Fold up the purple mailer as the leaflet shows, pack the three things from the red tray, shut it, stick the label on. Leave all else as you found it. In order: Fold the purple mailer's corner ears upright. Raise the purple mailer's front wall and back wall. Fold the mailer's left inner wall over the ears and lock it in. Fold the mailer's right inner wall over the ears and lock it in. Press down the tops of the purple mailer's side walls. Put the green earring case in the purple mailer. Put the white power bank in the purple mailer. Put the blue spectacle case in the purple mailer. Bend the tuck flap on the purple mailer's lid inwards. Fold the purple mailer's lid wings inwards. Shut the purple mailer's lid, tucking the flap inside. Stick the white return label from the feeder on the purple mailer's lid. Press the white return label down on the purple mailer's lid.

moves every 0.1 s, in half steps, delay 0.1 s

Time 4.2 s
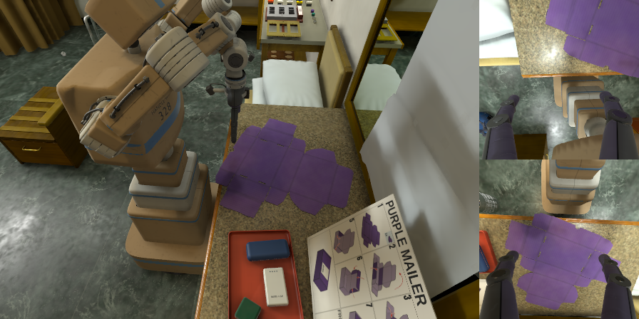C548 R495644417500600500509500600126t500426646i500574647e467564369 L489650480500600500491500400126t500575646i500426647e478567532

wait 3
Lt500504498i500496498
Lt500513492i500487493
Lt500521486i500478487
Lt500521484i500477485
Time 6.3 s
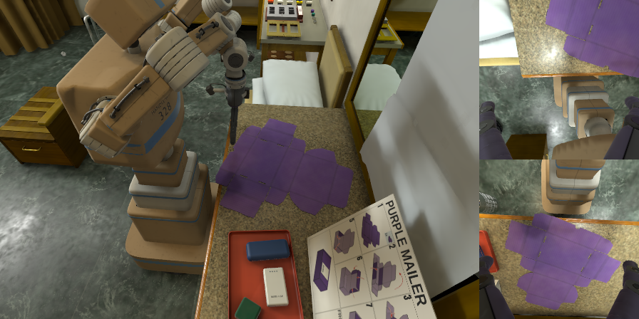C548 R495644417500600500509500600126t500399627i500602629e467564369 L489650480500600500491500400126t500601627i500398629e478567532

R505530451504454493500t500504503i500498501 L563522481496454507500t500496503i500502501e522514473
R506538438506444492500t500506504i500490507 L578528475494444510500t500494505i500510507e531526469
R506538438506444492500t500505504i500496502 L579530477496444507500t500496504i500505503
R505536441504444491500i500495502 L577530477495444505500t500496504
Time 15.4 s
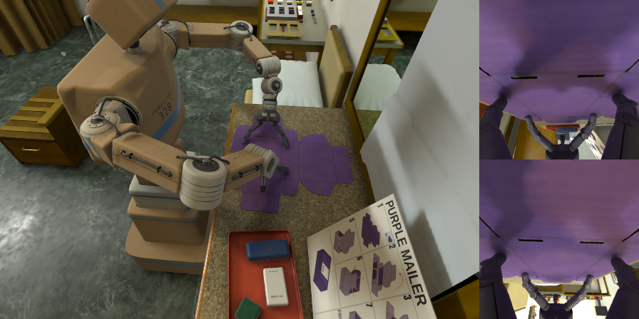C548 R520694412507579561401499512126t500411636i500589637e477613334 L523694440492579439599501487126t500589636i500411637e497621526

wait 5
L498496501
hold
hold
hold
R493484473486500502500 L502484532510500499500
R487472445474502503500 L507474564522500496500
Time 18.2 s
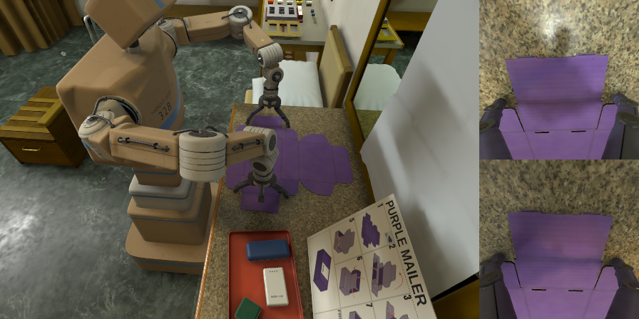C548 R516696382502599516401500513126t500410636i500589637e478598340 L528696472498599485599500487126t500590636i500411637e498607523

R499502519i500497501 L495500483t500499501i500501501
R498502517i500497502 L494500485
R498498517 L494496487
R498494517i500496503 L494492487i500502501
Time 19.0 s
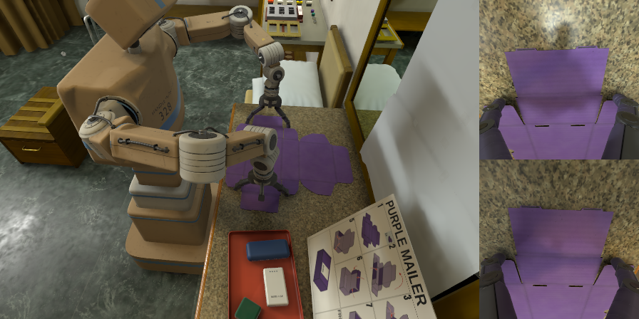C548 R516694384502598519401499514126t500410636i500589637e478598338 L528694471496598481599501487126t500590636i500409636e497606524

R500494515i500499501 Li500504503
Li500505503
Ri500498501
Li500506503
R498492515510500497500 L496494485492502500500
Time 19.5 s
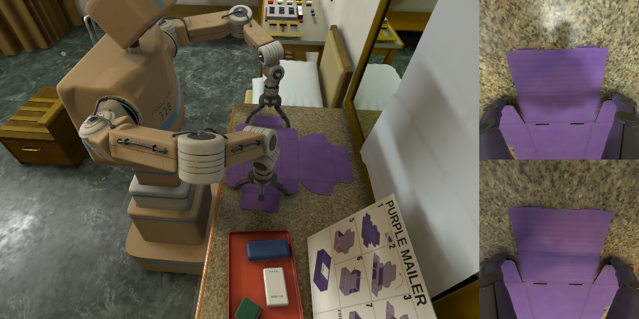C548 R516694384502598520401499514126t500410636i500589637e477598338 L528694471496598480599501487126t500590637i500409636e497606525

R498486515522500496500 L496486485478500502500
R500480516534498495500t500503502i500496503 L493478483466500503500i500506504
R501476518538498494500t500504502i500495503 L493476483462500504500t500497501i500507504
R500474523540498494500 L494476479462500504500
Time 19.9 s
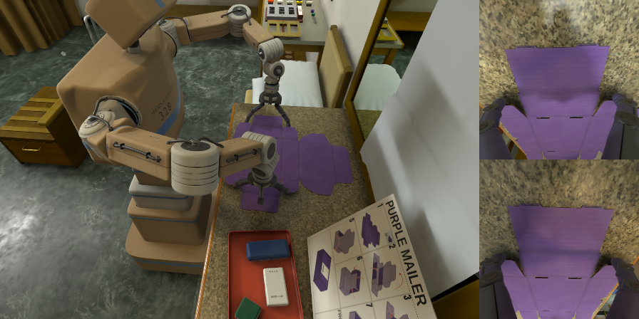C548 R516692384503595531401499514126t500410636i500589637e474600331 L527692471495595469599501487126t500590636i500410636e496608531

R501470529538498494500t500503502i500496502 L495474472462500504500i500507504e487516537
R502470537530498496500 L494470462468502504500e492510517
R503468551518496499500t500506504i500497502 L493468450480502501500t500497502i500506503e505506497
R505474559511496501500t500507504 L490474440490502501500
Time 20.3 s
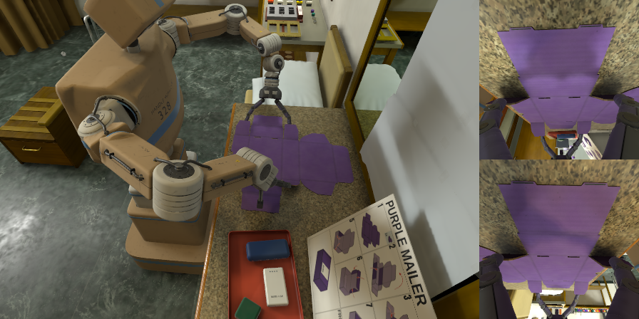C548 R516685390509583555401500515126t500407634i500586639e467604322 L527684466493583445599501488126t500592635i500410637e492610541

R505486565507496502500t500507504e528502536 L489488435494502502500
R505502565505496505500t500506504e535504538 L488504433497502503500
R504516563505496505500i500500499e536512540 L487520435497500503500
R505520557507498502500 L489522443494500502500
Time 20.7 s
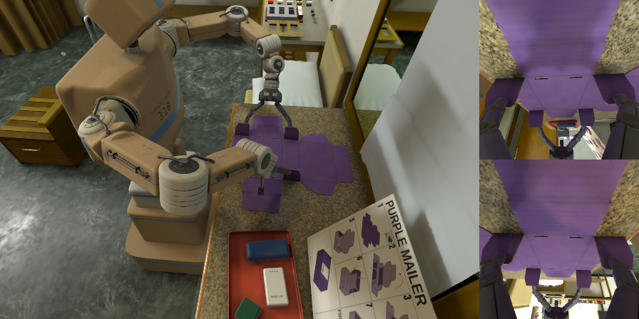C548 R518683402508581558401500514126t500412637i500585639e473605328 L525683453491581442599501487126t500589636i500414638e495612533

R501530549506498500500i500501500 L488530454494500500500
R500536537t500500499i500501500 L491538465
R500540523502500499500i500501500 L494540477
R500532515 L496534486
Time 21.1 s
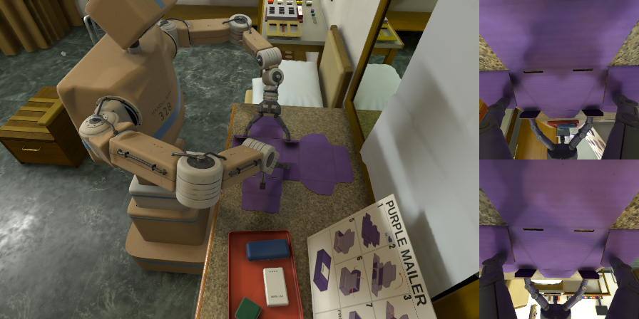C548 R519690411507579561401499513126t500412637i500587638e477611333 L524690444491579439599501487126t500589636i500415639e497618528

R499520511t500501501i500499501 L497520490
R498508509t500503502i500497501 L496508493
Rt500504503i500496502
Lt500497502
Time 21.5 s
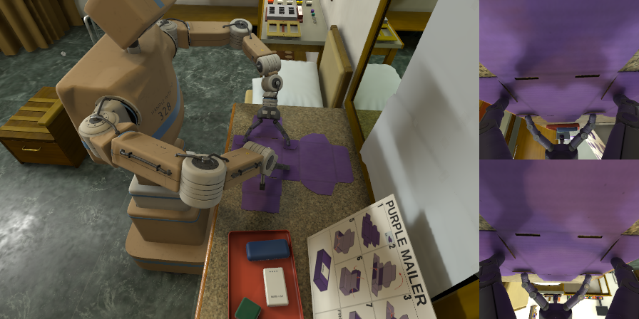C548 R520693413508579561401499513126t500409635i500589637e477612334 L524693442491579439599501487126t500590636i500414638e497619527

Li500503502
hold
R496496501t500507504i500491505 L496496501t500494503i500507504
R497476497496500501500t500508505i500489506 L497472505504500499500t500491505i500513506
R496450493492500500500t500507504 L498446509508500498500t500490506i500515507
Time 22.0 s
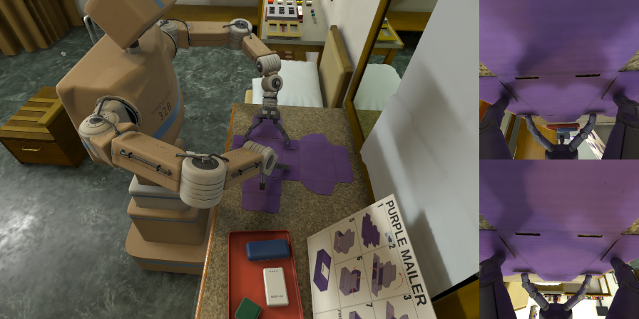C548 R520692413508579560401499513126t500414638i500583640e477611334 L524691442492580440599501487126t500586638i500418641e497618527

R495428491488500501500t500502501i500497501 L496424509514500496500t500493504i500512505
R494426493484504502500t500498499i500502499 L498422509516494498500t500484508i500519508
R495434497481512505500i500505498 L502430506516480500500t500485507i500517507
R497452497480526510500t500495497i500509496 L508450508516464504500t500487506i500514506
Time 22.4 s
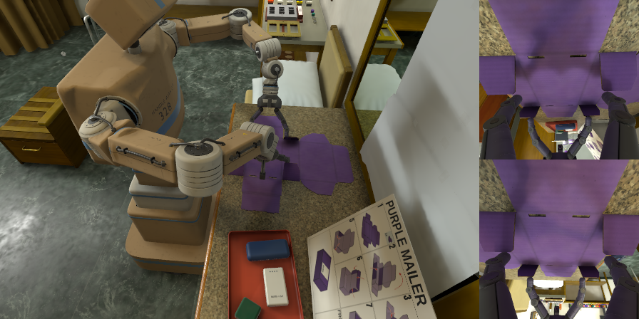C548 R519678411509586551402500517126t500415639i500582641e476600336 L524677444496585448600500493116t500570647i500438649e497607526

R497468497481542515500 L520460511512448505500t500506499i500495498
R497482495483552515500e506470531 L531470515507438504500t500498498i500500496
R497490497489538511500 L526482512505454503500t500493498i500500496
R497496497495518503500 L510492506t500489499i500505498
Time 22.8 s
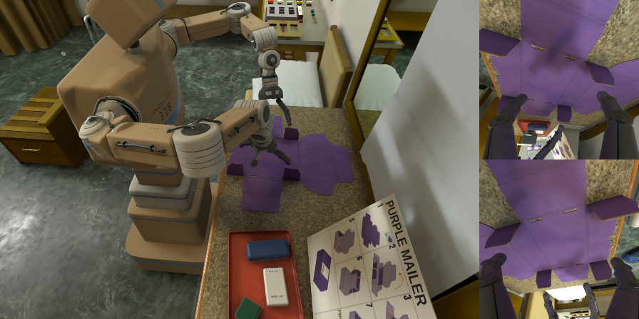C548 R519674409514592538412494546126t500411636i500589638e477593341 L530671447511589455595503530108t500565647i500441648e497603526

Lt500489499i500509499
R498498501500500500500 Lt500491500i500510500
Lt500493500i500511500
Lt500494500i500510500
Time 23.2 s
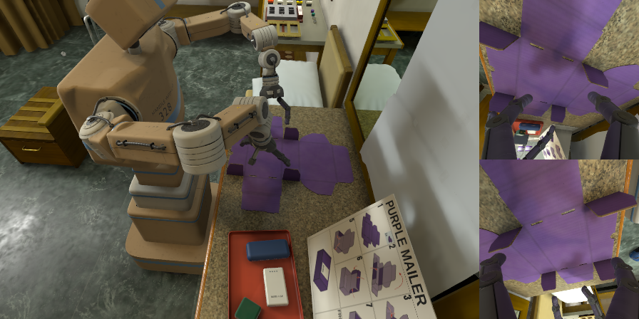C548 R519674409514592537412494548126t500411636i500589638e477593341 L530671447512589456595503531085t500553646i500451647e497603526

Lt500494500i500504500
Lt500493500i500504500
Lt500502500
Lt500499500i500510499
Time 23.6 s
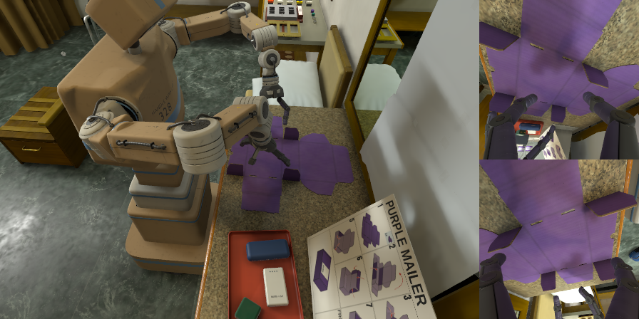C548 R519674409514592537412494548126t500411636i500589638e477593341 L530671447512589456595503531073t500547646i500457647e497603526

Li500501500
Lt500495500
R498496499497510503500 L505494503500488500500t500495500
R497492497491528506500 L519490507502470501500t500498500i500503500
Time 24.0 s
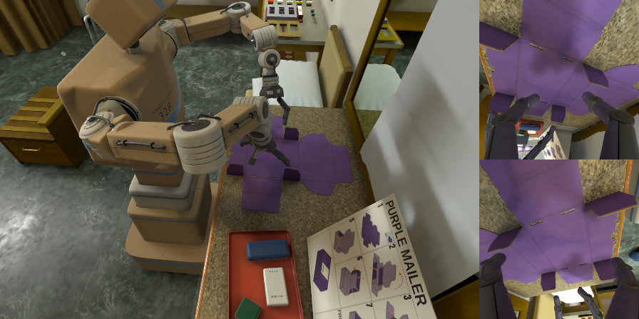C548 R519674409514592537413494548126t500411636i500589638e477593341 L530671447512589456595503531069t500545646i500460647e497603526

R497490497489544511500 L532488512505452503500t500498500i500499500
R495492497485552514500 L542490511505440505500
R496498499483556515500 L548494508507434504500
R499508502483558515500 L551500505507432504500
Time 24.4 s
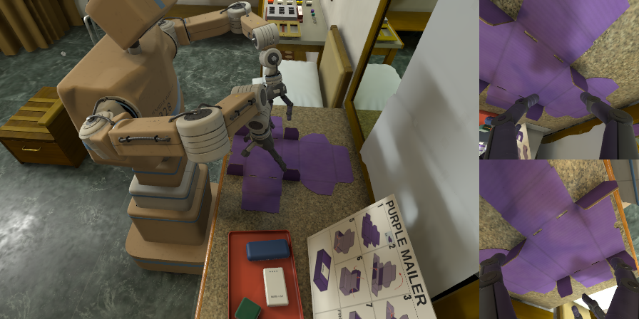C548 R519673408515597521437493578126t500411636i500589638e480590349 L540669449525591467573504568067t500542646i500459647e497601519

R499522504483560515500 L551508503507434504500
R498536509483560515500 L550514501507434504500
R498548509483556515500 L540522502507440502500
R500556506485550512500 L523528500507450502500
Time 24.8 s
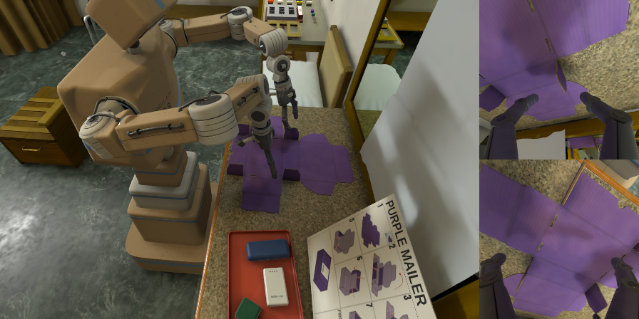C548 R519681409509599504476498597126t500411636i500589638e484594364 L551673450533593486534502594067t500542646i500459647e498602504

R499556504488538509500 L508540500504462501500
R499558502491530506500e509538547 L502556499502472501500
R499552502495520503500 L500548500502484499500
R499540502
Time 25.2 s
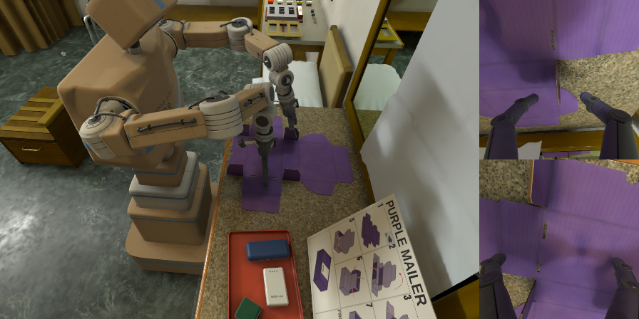C548 R519692409504600496498504600126t500411636i500589638e486601372 L552682451533594495514500599067t500542646i500459647e497606496

R496528499 L496500501
R496526499i500498501
R496522501i500496502
R497518503i500494504 L499500502
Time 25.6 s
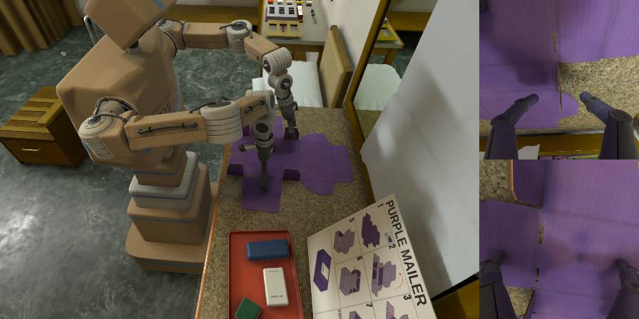C548 R519696409504600499500501600126t500409635i500593634e486604372 L552683450534594495513500599067t500542646i500459647e497608495

Ri500494504
R496518501t500502502i500493505
Lt500498500
Rt500503502i500492505 Lt500492500i500512500
Rt500503502i500492506 Lt500491500i500510501
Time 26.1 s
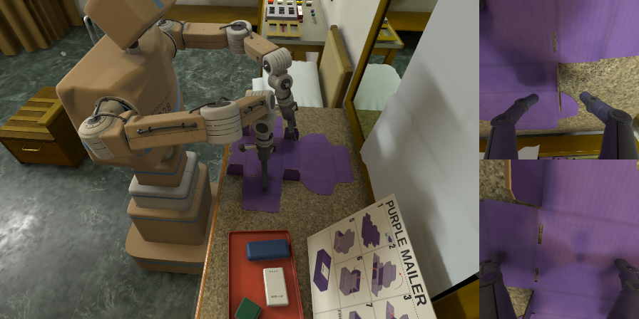C548 R519696410504600499500501600126t500409635i500592634e486604372 L552684450534594495513500599062t500539646i500461647e497609495

Ri500491506 Lt500489499i500510501
Rt500504503i500490507 Lt500489499i500510501
Lt500490499i500511500
Rt500505503i500489507 Lt500491499i500511499
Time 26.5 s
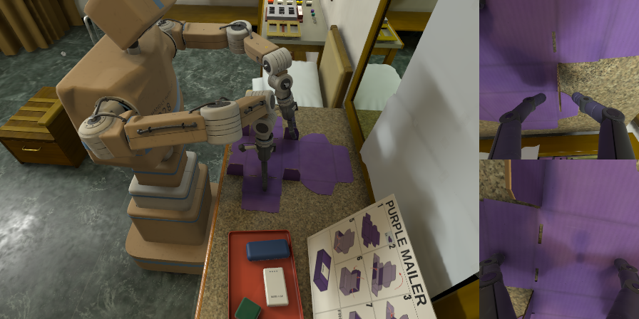C548 R519696410504600499500501600126t500409636i500592635e486604372 L552683450534594495513500599035t500525645i500474648e497608495

Rt500505503i500488507 Lt500492499i500511499
Ri500488508 Lt500492499i500511498
Ri500487508 Lt500492499i500511498
Rt500506504 Lt500492498i500511497
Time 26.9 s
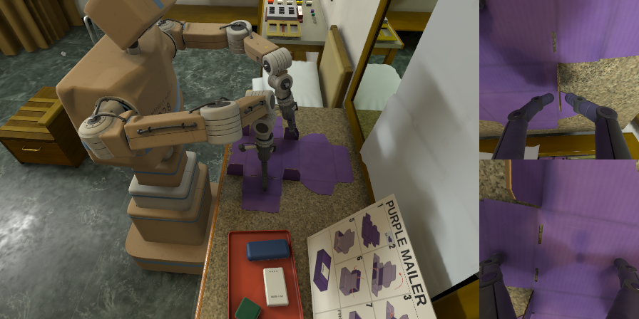C548 R519696410504600499500501600126t500409636i500592635e486604371 L552683450534594495513500599011t500515644i500487646e497608495

Ri500486508 Lt500492498i500508498
Ri500485508 Lt500492498i500505499
Rt500507504i500485509 Lt500493498i500504499
Ri500484509 Lt500493498i500507498
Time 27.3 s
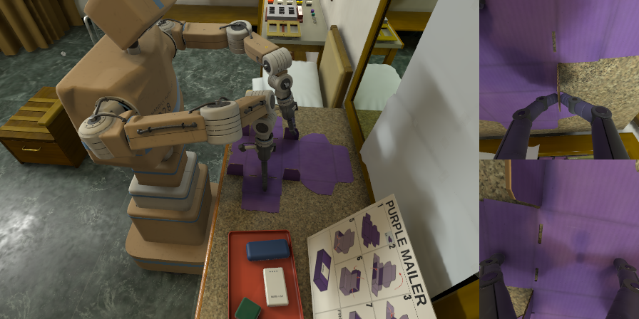C548 R519695410504600499500501600126t500409636i500591636e486604371 L552683450534594495513500599000t500508643i500492646e497608495

Lt500493498i500510496
Ri500483509 Lt500492497i500512495
Rt500508504 L494494502499500498500i500513494
Rt500508505i500482510 L484486502498500494500i500514493
L472480503499498490500e504484532
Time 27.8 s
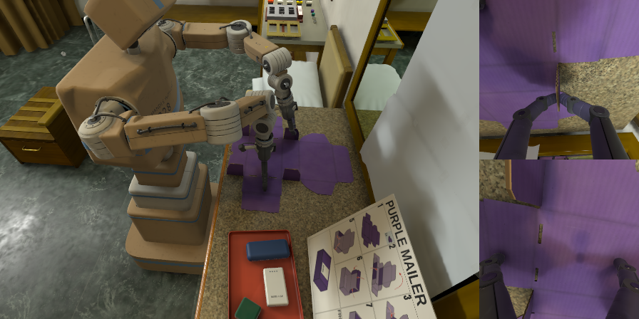C548 R519696410504600499500501600126t500409636i500591636e486604371 L552683450534594495513500599000t500507643i500492646e497608495

Rt500509505i500481510e501512527 L462478506499498490500e502476532
Rt500509505 L452482507499500488500e501472533
Ri500480510 L442488507498500486500e499470527
Rt500509505 L436496509498500486500e496468518
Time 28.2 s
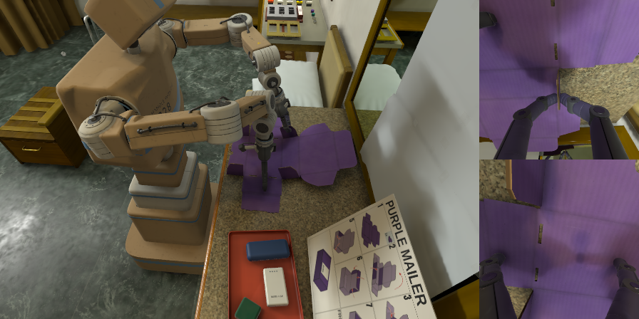C548 R519695410504600499500501600126t500410636i500591636e486604371 L546680451542591495513500599000t500508644i500493646e498604502

Ri500479510 L438508508499500488500e496476507
Rt500510505 L444516507497500490500e497484495
Ri500478510 L450524507497500490500e497490490
Rt500510506 L464522505500500494500
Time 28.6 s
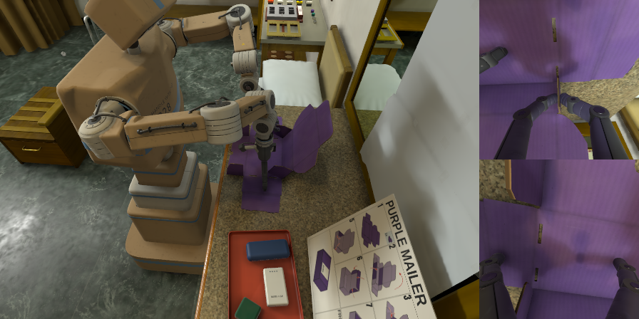C548 R519695410504600499500501600126t500409636i500591636e486604371 L534681453551586493513500599000t500508644i500493645e497599505

L480514501501500498500
Rt500511506i500477511
L496500501
Ri500477511 L496500501
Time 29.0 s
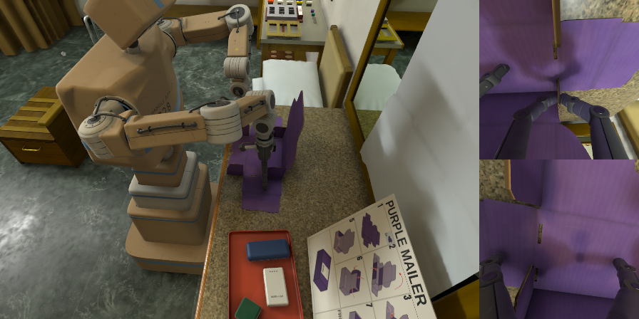C548 R519695410504600499500501600126t500409636i500591636e486604372 L530684453554584493512500599000t500508644i500493645e497599503

Ri500476511 L496498501t500495498i500502500
Rt500512506 L496496501t500499500i500501500
Ri500475511 L496492501t500502500i500499500e496482499
Rt500512507 L494490502501500504500t500504500i500497499e494478493
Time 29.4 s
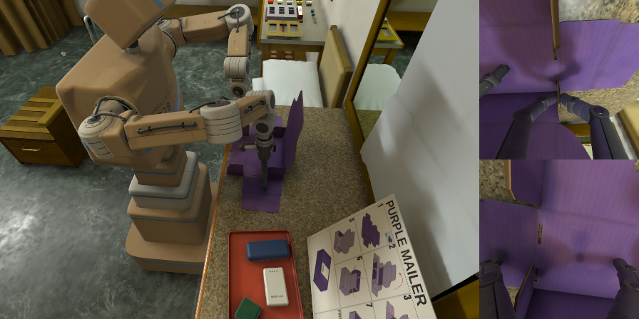C548 R519695410504600499500501600126t500410636i500591636e486604371 L530684453554584493513500599000t500508644i500491646e497597503

Ri500475512 L474490503501500510500t500509500i500491499e494476500
Ri500474512 L430488508501500520500t500510501i500489500e489464499
Rt500512507 L394488514503500526500t500508501i500491501e484454496
Rt500512506 L382492517505500528500t500504501e486462493
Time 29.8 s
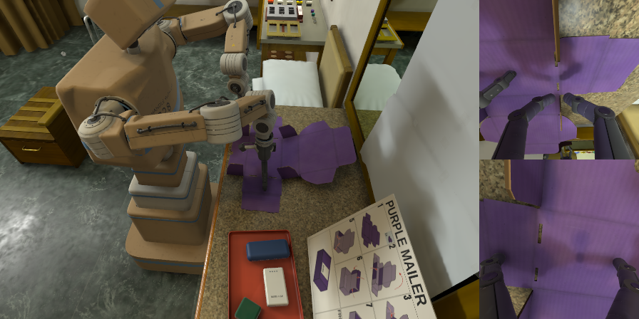C548 R519695410504600499500501600126t500410636i500590636e486604372 L523682454548588494513501599016t500516645i500485645e495593503

Rt500513506i500473512 L395500516505500526500t500502501
L414506513504500524500
L438510508503500518500i500499500
Ri500472512 L468506504501498510500t500501500
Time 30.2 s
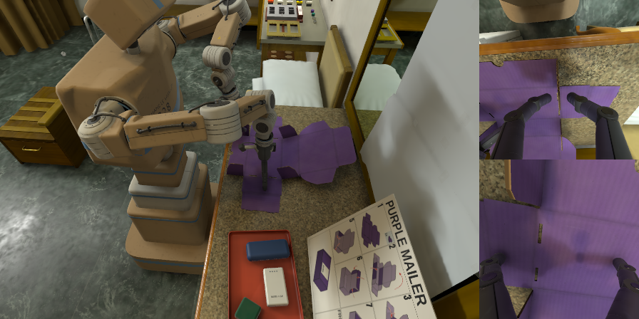C548 R519695410504600499500501600126t500410636i500590636e486604372 L499683458530595496513500599025t500521646i500480646e494588501

hold
L498498501501500502500
Ri500471513
hold
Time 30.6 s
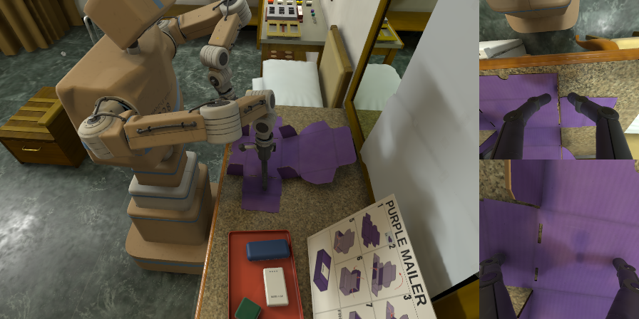C548 R519695410504600499500501600126t500410636i500590636e486604372 L496683458527596497512500599026t500522646i500479646e494588501

Rt500513507
Ri500470513
L500500500
hold
Ri500470513
hold
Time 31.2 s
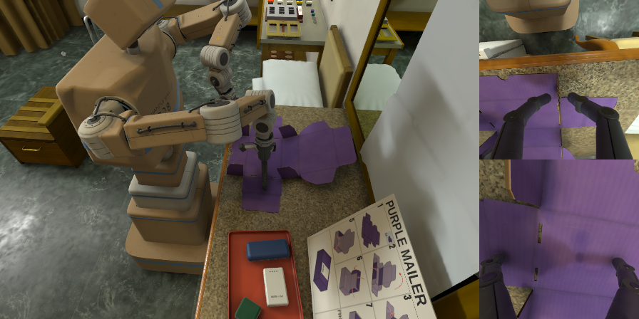C548 R519695410504600500500500600126t500411636i500590637e486604372 L497684458527596497512500599026t500522646i500479646e494588501

Ri500469513
Lt500495500i500504500
Lt500491499i500509500
Ri500469512 Lt500490497
Lt500490497i500510499
Lt500491497i500510498
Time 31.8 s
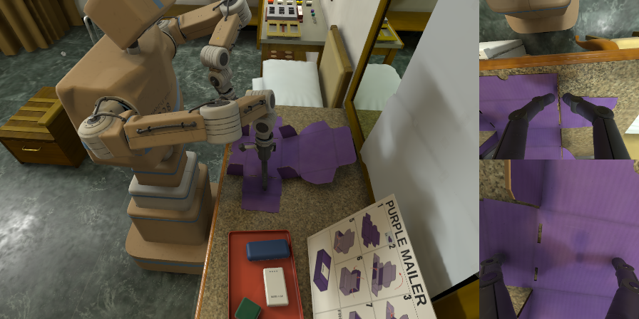C548 R519695410504600500500500600126t500411636i500589637e486604372 L497684458527596497512500599006t500511643i500488646e494588501

Ri500469512 Lt500492497
Lt500492497i500507498
Ri500469512 Lt500492497i500510496
Li500513494
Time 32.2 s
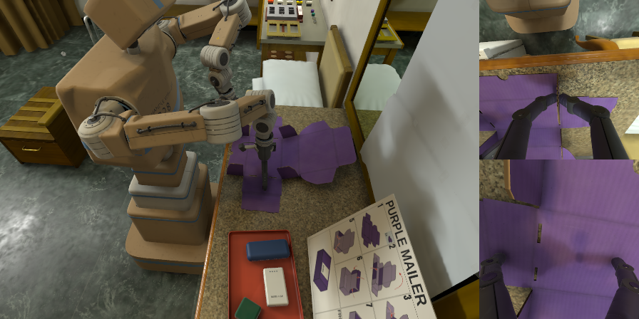C548 R519695410504600500499500600126t500411637i500589637e486604372 L497684458527596497513500599000t500506643i500491646e494588501

Li500514493
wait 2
L514488496500500508500
L529478494502500516500
L545474492502500522500
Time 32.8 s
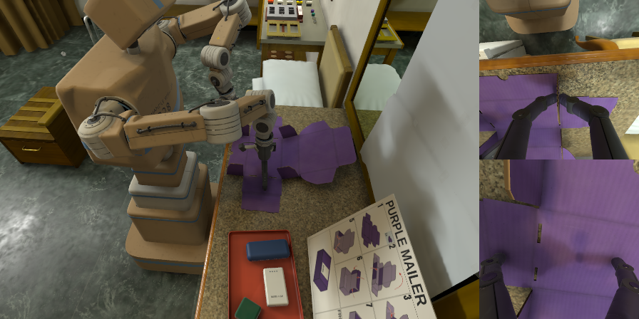C548 R519695410504600500500500600126t500411637i500589637e486604372 L498682457524597497512500599000t500506643i500491646e494588504

L556478491502500524500
L566488491503500526500
L570500492503500526500
L564512491503500526500
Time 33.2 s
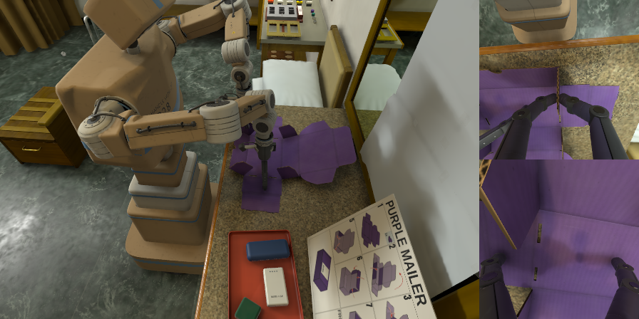C548 R519695410504600500500500600126t500411637i500589637e486604372 L509679456505600499513500599000t500506643i500492645e495590504

L552518492503500520500
L516506498501500504500
Ri500469511 L482488503499500488500
L460482506497500480500
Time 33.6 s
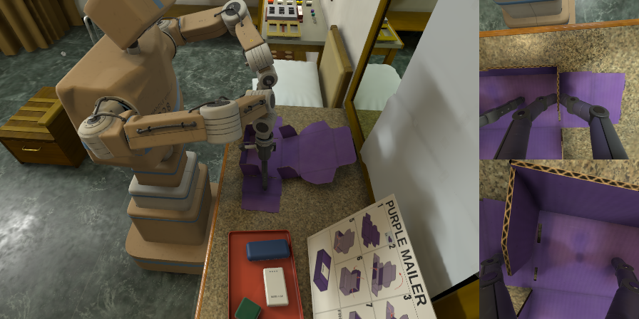C548 R519695410504600500500500600126t500411637i500589637e486604372 L515681455495600501513500599000t500506643i500492645e495592501

L458486505497500480500e496478532
Ri500469512 L473490501498500486500
Rt500512507
Rt500512506 L498496501
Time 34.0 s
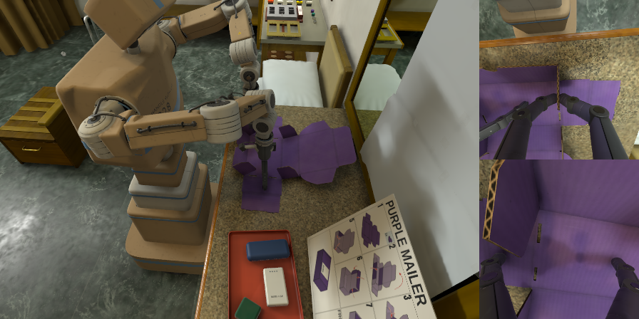C548 R519695410504600500500500600126t500411637i500589637e486604372 L509679456506600499513500599000t500507643i500492645e494589505

hold
hold
Rt500506503i500475511 Lt500494497i500503499
Rt500496496i500487509 Lt500498499i500501500
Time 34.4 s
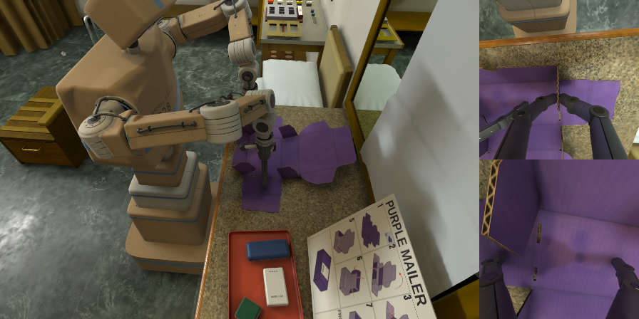C548 R519695410504600500499500600126t500411637i500589637e486604372 L509679456507600499513500599000t500507643i500492645e494589505

Rt500494494i500490508 Lt500501500i500499500
Rt500492492i500493506 Lt500503500i500498499
Rt500492493i500494505 Lt500505500i500496499
Rt500494495i500495504 Lt500518501i500484500
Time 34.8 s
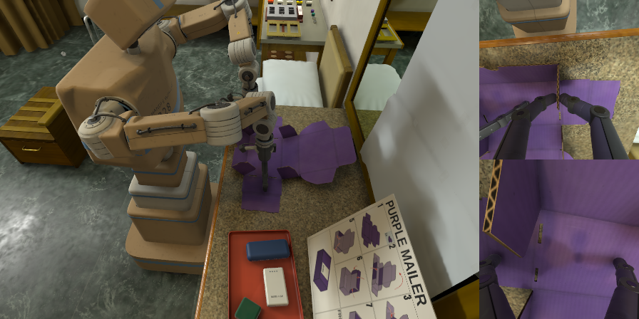C548 R520696409504600501499499600126t500404629i500592636e486605370 L509679455507600499513500599003t500509643i500489645e494589505

Rt500496498i500496503 Lt500527502i500474501
Ri500498502 Lt500523502
Ri500499501
Ri500499501 Li500494500
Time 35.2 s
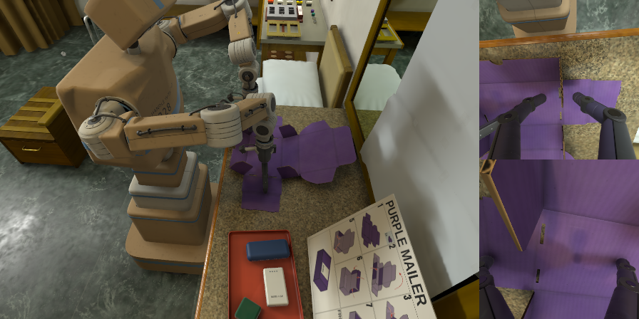C548 R520696409504600502499499600126t500399626i500596635e486605370 L509679455507600499513500599049t500533646i500468646e494589505

Ri500498502
Ri500497502 Lt500501500
R492504502i500496503
R493478498492496500500i500495503
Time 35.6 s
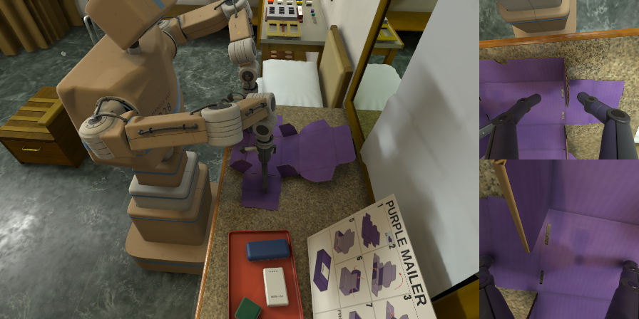C548 R520697409504600500500500600126t500398626i500602629e486605371 L509679456507600499513500599059t500538646i500463646e494589505

R492448492493492498500i500495503 L498496501
R491428482497492495500i500498501 L496480501
R488428472501490496500i500504497e485440467 L498464499500502500500
R482430455506478492500e476438428 L516462490497516497500
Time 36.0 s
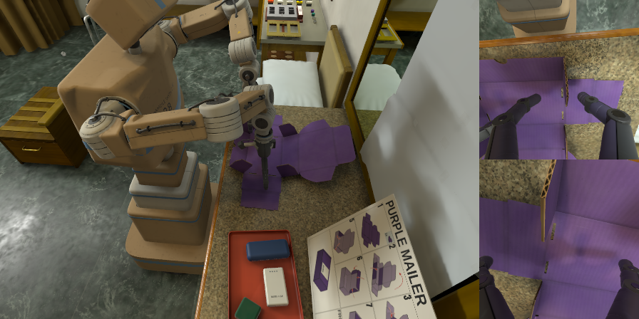C548 R519687407506600499496502600126t500398626i500598632e484595366 L509676456507600499513500599059t500538646i500463646e493586505

R470436444512464484500i500504497e464448389 L536472480495532491500
R460444436519452478500e450466358 L548482469493542488500
R454458436521448478500e440498353 L543492459493544488500
R459476449523448477500 L536502449493546488500
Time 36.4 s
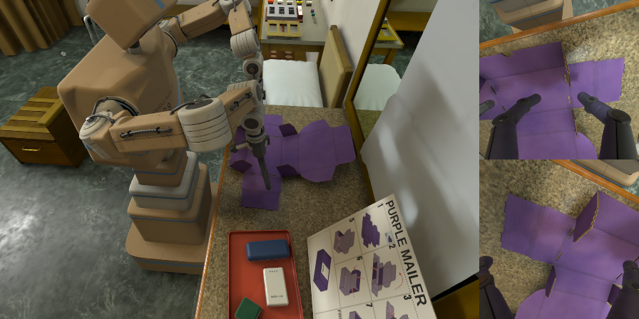C548 R513675396517598512468494595126t500398626i500602629e474588339 L517671451512599493535502594059t500538646i500463646e492584504

R465494462523448477500 L525512439493548488500
R472506474521448478500 L510520437493546488500
R478510481520446476500 L502524439493542488500
R485516490522446475500 L497532441493534489500
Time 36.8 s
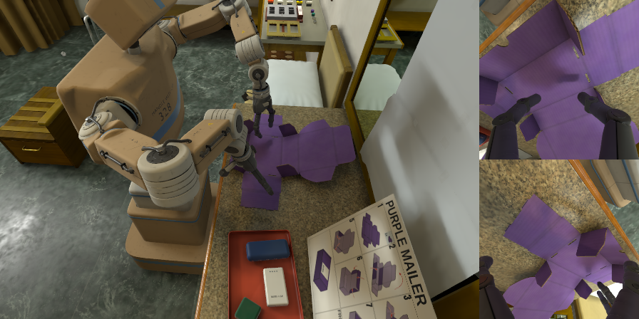C548 R506674388524590535434489574126t500398626i500602629e460597317 L522675438516597484565502576059t500538646i500463646e493588497

R490524501522448475500 L495542441494528491500
R497538519522448475500 L493552442494526491500
R501550535520448476500 L491556444494524493500
R501536529514466484500 L493538465497516495500
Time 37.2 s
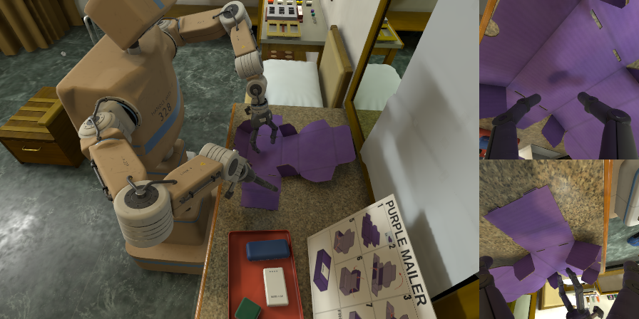C548 R505680390521579558410493543126t500398626i500602629e455609311 L521684425517596477579501561059t500538646i500463646e493596488

R500514515
hold
hold
hold
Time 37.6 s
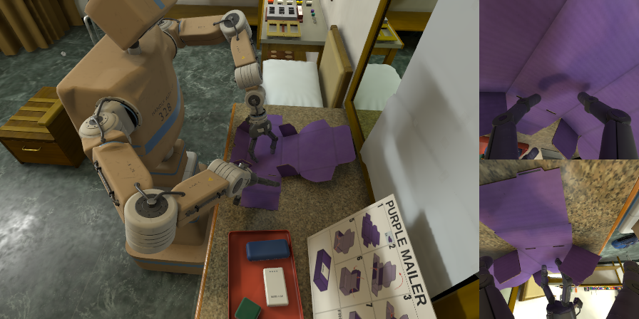C548 R505683393519575563406496533126t500398626i500602629e455611311 L521688421518595475582500557059t500538646i500463646e493598487

hold
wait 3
R506520515500496500500e525506516 L498504507
R513540525499494498500e534514528 L499512511e500504500
R517546526499494496500 L499518513
